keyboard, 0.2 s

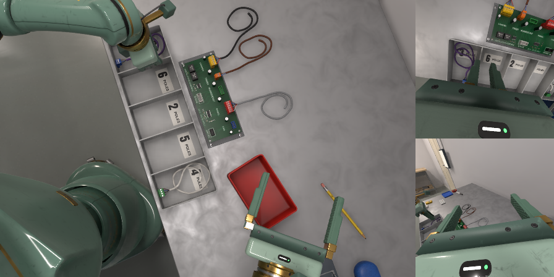R 155 549 -28, 34 14 93, 94 -13 -32, 110. L -117 764 281, 18 98 5, 33 -2 -94, 22. Camera 870, 1 99 11, 100 -1 0

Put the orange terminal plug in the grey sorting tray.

L> d44 f1 s10 i1 l3
